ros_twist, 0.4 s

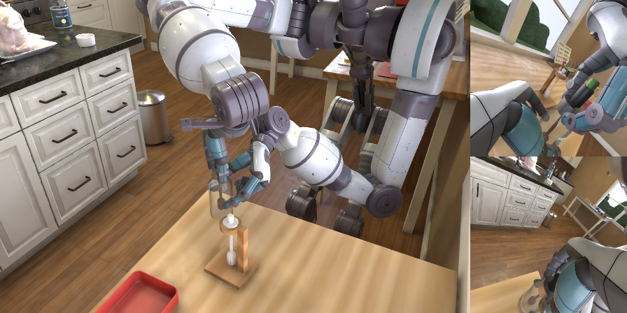R 665 -75 140, 1 0 -100, -63 -77 0, 38, tips 19 27 153, 31 85 155, 6 86 155. L 658 -68 62, 79 -40 -46, -43 -90 5, 33, tips 21 -21 153, 22 -92 154, 9 -56 79. Base. Camera 1212 386 636, -67 -50 -54, -59 80 -1

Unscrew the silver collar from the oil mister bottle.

right_twist: {linear: {x: -0.005, y: -0.001, z: 0.001}, angular: {x: 0.00, y: 0.00, z: -1.90}}
right_gripper: {position: 0.044}
right_thumb: {thumb_x: 0.003, thumb_y: -0.001, thumb_z: 0.001}
right_index: {index_x: 0.000, index_y: 0.004, index_z: 0.000}
right_middle: {middle_x: 0.000, middle_y: 0.004, middle_z: 0.000}
left_twist: {linear: {x: 0.000, y: 0.000, z: 0.000}, angular: {x: 0.00, y: 0.00, z: 0.00}}
left_gripper: {position: 0.017}
left_thumb: {thumb_x: 0.000, thumb_y: 0.000, thumb_z: 0.000}
left_index: {index_x: 0.000, index_y: 0.000, index_z: 0.000}
left_middle: {middle_x: 0.000, middle_y: 0.000, middle_z: 0.000}
cmd_vel: {linear: {x: 0.000, y: 0.000}, angular: {z: 0.000}}
